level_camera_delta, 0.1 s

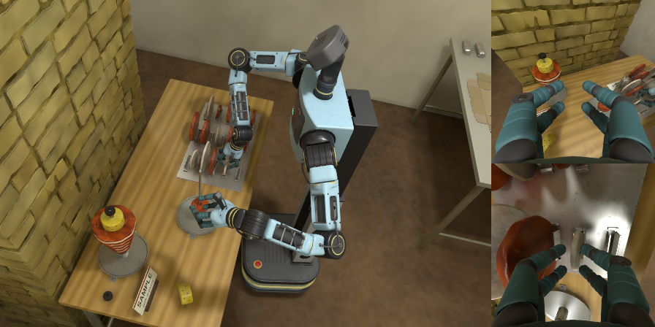R 61 1456 1141, -23 97 5, 95 24 -20, 19, tips 19 -18 131, 19 18 132, -19 17 131, -19 -18 131. L -33 1090 669, -73 48 49, 56 0 83, 26, tips 19 21 131, 19 -21 131, -19 -21 131, -19 21 131. Base. Camera 1531, 8 78 62, 99 -10 0

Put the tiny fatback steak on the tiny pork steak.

R501513500500500500500t500501500i500500500m500500500r500501500 L500500500500500500499t500500500i500500499m500500500r500500500 B500500500
